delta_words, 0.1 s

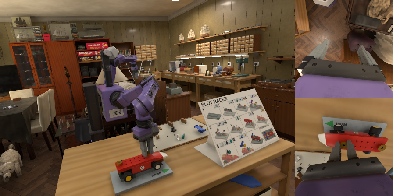R -36 391 614, 0 100 0, -79 0 -61, 22. L -156 205 1832, 0 100 0, -40 0 92, 94. Base. Camera 492, -2 24 97, 100 9 0

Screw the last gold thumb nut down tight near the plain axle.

R right 1 down 1 tipaway 0 open 15 L right 1 near 1 B500500500
